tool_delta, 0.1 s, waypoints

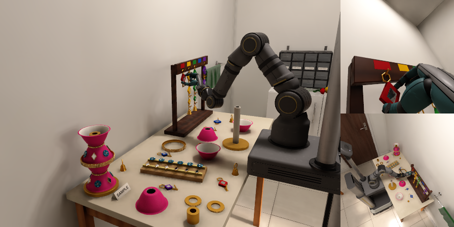R 67 242 1308, -88 -2 48, 37 -66 66, 21, tips 12 15 105, 13 60 105, 6 38 52. Base. Camera 537, -1 31 95, 100 3 0

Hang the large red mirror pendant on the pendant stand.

R500500500500500500501t500499500i501500500m500500501 B500500500
